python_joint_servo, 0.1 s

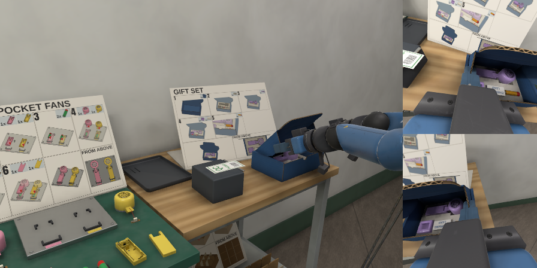R joints -37 -14 97 -54 -33 63, 481 -34 106, 89 12 -43, 13 -99 1, 2. L joints -25 -24 103 -59 -34 69, 455 162 106, 89 12 -43, 13 -99 0, 2. Torso joints 780. Base. Camera -278 865 468, 83 -47 -31, -49 -87 2
right.servo_j([-0.652, -0.252, 1.684, -0.947, -0.584, 1.096])
right.gripper.move(0.002)
left.servo_j([-0.428, -0.415, 1.801, -1.032, -0.593, 1.209])
left.gripper.move(0.002)
torso.move(0.780)
base.move(0.000, 0.000, 0.000)

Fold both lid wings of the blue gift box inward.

right.servo_j([-0.659, -0.261, 1.648, -1.080, -0.544, 1.220])
right.gripper.move(0.000)
left.servo_j([-0.438, -0.421, 1.759, -1.179, -0.564, 1.345])
left.gripper.move(0.000)
